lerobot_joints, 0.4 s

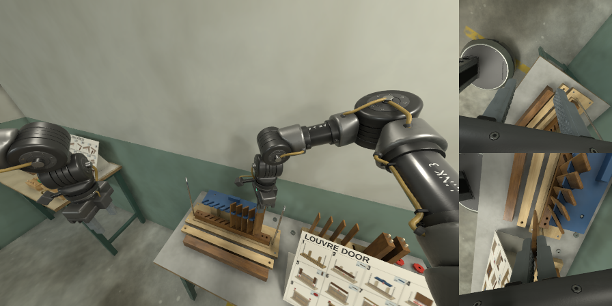R joints 108 22 -115 111 -67 10 85, 486 -163 334, -1 0 -100, 100 3 -1, 6. L joints 118 49 -119 118 -76 12 -119, 460 351 384, 0 0 -100, 100 -9 0, 52. Torso joints 941. Base. Camera 138 -9 835, 82 -9 -56, -11 -99 0
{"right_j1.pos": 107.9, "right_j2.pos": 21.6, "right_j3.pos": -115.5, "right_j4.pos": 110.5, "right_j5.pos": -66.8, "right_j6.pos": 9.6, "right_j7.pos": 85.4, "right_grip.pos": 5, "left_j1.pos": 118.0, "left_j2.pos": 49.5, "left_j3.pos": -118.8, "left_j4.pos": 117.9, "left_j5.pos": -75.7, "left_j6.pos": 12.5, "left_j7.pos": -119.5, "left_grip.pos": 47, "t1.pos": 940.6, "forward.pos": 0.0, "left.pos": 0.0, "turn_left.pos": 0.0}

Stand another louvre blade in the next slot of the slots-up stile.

{"right_j1.pos": 100.5, "right_j2.pos": 3.0, "right_j3.pos": -116.4, "right_j4.pos": 87.3, "right_j5.pos": -64.6, "right_j6.pos": 11.9, "right_j7.pos": 70.3, "right_grip.pos": 0, "left_j1.pos": 118.0, "left_j2.pos": 49.5, "left_j3.pos": -118.8, "left_j4.pos": 118.0, "left_j5.pos": -75.7, "left_j6.pos": 12.5, "left_j7.pos": -119.4, "left_grip.pos": 47, "t1.pos": 940.6, "forward.pos": 0.0, "left.pos": 0.0, "turn_left.pos": 0.0}
